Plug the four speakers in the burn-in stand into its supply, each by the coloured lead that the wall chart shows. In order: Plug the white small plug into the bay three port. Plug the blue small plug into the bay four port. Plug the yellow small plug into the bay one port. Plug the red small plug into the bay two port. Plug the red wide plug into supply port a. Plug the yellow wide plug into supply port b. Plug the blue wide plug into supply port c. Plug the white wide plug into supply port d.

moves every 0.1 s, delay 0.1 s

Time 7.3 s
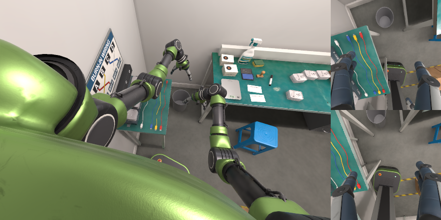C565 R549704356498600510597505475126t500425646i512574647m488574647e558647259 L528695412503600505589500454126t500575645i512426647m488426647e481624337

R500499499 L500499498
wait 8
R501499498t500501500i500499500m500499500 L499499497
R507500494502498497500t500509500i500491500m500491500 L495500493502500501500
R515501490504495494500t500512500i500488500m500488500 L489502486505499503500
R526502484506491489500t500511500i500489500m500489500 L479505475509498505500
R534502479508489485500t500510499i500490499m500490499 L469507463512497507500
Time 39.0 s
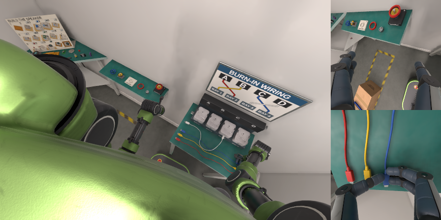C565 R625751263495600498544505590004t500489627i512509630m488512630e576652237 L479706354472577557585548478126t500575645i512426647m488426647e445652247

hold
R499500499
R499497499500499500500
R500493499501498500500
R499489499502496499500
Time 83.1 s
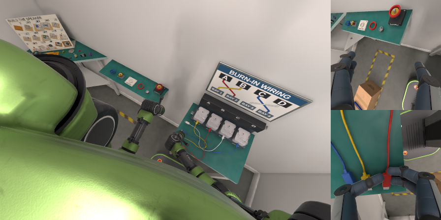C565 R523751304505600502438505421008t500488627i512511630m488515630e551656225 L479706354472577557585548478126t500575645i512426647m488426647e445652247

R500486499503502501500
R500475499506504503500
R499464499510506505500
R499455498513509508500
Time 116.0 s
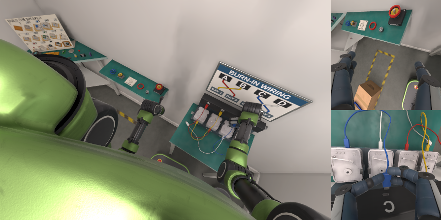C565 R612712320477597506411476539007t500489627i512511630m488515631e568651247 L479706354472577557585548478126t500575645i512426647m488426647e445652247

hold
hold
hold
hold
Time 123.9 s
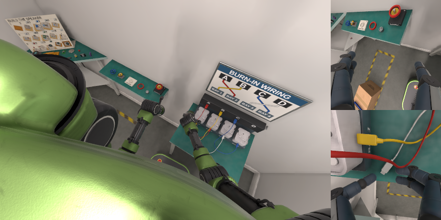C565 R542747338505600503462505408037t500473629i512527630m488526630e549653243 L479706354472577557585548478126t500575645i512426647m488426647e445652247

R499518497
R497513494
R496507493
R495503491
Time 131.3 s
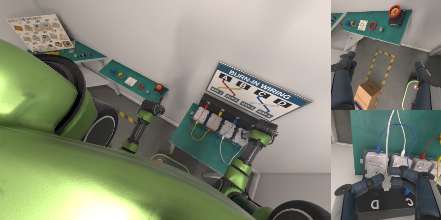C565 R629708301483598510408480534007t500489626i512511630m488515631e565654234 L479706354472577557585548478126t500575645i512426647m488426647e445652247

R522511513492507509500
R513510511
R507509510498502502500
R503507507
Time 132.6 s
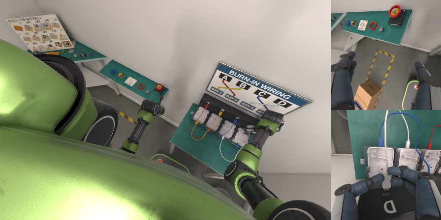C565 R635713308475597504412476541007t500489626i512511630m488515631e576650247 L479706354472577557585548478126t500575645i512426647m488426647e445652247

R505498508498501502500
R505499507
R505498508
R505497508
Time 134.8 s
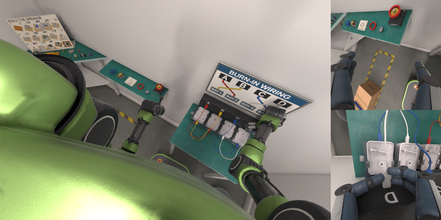C565 R637713311474597503413475542007t500489626i512511630m488515631e579647251 L478706354472577557585548478126t500575645i512426647m488426647e444652246

Rt500491502i500509500m500504499
Rt500488503i500512501m500507500
Rt500487503i500512501m500508499
Rt500493502i500506501m500505500
Rt500498500m500502500
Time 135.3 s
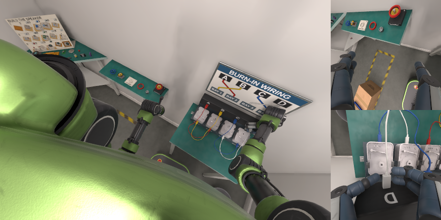C565 R637712311474597503413475542029t500476629i512522630m488522631e580647251 L479706354472577557585548478126t500575645i512426647m488426647e445652247

hold
R500497499
R500494499
R499488495501500499500
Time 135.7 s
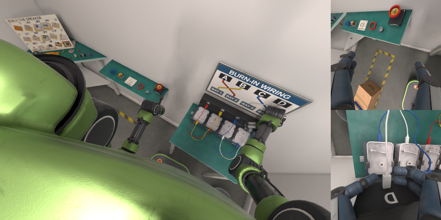C565 R637712311474597503413475542030t500476629i512523631m488523631e579647251 L479706354472577557585548478126t500575645i512426647m488426647e445652247

R495480489503501497500
R487476480506502493500
R477474470509504488500
R467479462512505485500
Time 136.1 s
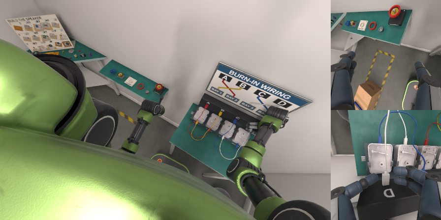C565 R634705306481598509412479542030t500476629i512523631m488523631e572651242 L478706354472577557585548478126t500575645i512426647m488426647e444652246

R459485458514506482500
R455491458515506481500
R453495459515507481500
R454496460515507481500
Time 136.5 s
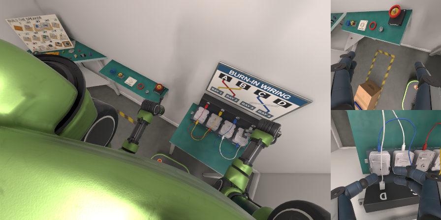C565 R623701295500597523412489545030t500476629i512523631m488523631e552656219 L479706354472577557585548478126t500575645i512426647m488426647e445652247

R454497460515507480500
R454498460515506480500
R454498460515506480500
R458498464513505482500
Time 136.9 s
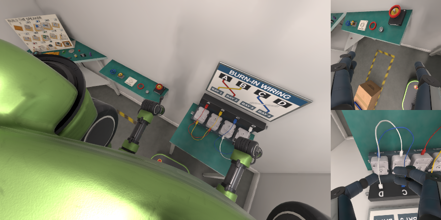C565 R607700281527588539415503552030t500476629i512523631m488523631e539650191 L479706354472577557585548478126t500575645i512426647m488426647e445652247

R467498470511504485500
R479498480508502490500
hold
R496500497
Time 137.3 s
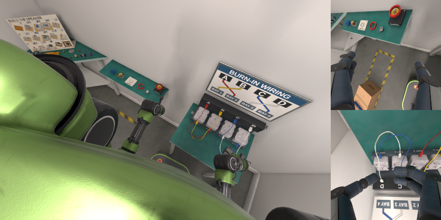C565 R598700273540579547418509556030t500476629i512523631m488523631e544643174 L479706354472577557585548478126t500575645i512426647m488426647e445652248

hold
hold
hold
hold
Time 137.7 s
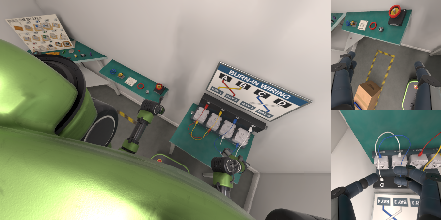C565 R598700273540579547418509556030t500476629i512523631m488523631e544643173 L479706354472577557585548478126t500575645i512426647m488426647e445652247

hold
hold
hold
hold
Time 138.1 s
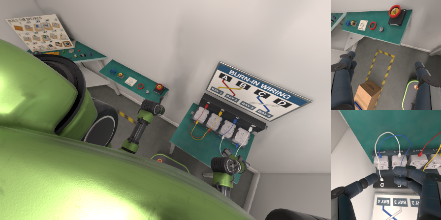C565 R598700273540579547418509556030t500476629i512523631m488523631e544643174 L479706354472577557585548478126t500575645i512426647m488426647e445652247

hold
hold
hold
hold
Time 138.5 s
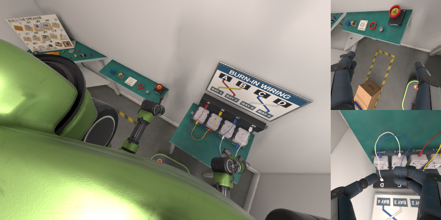C565 R598700273540579547418509556030t500476629i512523631m488523631e544643174 L479706354472577557585548478126t500575645i512426647m488426647e445652247

hold
hold
hold
hold
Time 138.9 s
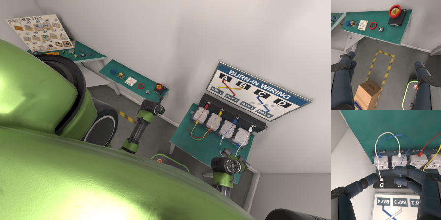C565 R598700273540579547418509556030t500476629i512523631m488523631e544643174 L479706354472577557585548478126t500575645i512426647m488426647e445652247

done
